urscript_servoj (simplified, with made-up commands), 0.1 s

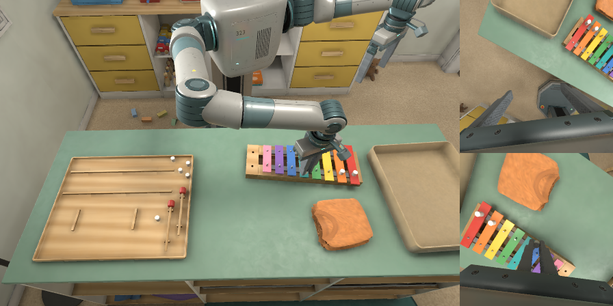R joints 103 18 -101 88 -78 84 70, 637 -45 895, 0 -1 -100, -4 -100 1, 15. L joints 110 65 -81 127 -67 106 -100, 431 334 1026, 0 0 -100, 24 -97 0, 128. Torso joints 590. Base. Camera 960 -454 1658, -53 22 -82, 40 92 -1
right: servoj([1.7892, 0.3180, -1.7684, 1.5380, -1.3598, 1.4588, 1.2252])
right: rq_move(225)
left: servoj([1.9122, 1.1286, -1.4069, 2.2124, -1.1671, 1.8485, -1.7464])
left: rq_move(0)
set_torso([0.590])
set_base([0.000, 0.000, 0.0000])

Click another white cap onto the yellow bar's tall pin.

right: servoj([1.7823, 0.1644, -1.7692, 1.3998, -1.3419, 1.4492, 1.2387])
right: rq_move(237)
left: servoj([1.9133, 1.1283, -1.4062, 2.2118, -1.1654, 1.8487, -1.7461])
set_base([0.000, 0.000, -0.0002])
